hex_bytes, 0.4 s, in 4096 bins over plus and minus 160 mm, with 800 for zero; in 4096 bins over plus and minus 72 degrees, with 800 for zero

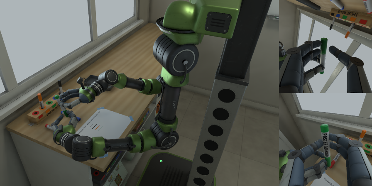R -319 617 792, -94 26 -22, -23 1 97, 9, tips 0 -12 141, 12 14 145, -12 14 145. L -308 683 776, -24 2 97, -94 25 -23, 18, tips 0 17 144, 12 -18 146, -12 -19 147. Base. Camera 1583, 2 57 82, 100 -4 0

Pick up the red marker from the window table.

66CC1070176069C8D2FFF8007FA8168008008008008008009268C3829692A61720C4B8008328098007EC8008007EF800800800800
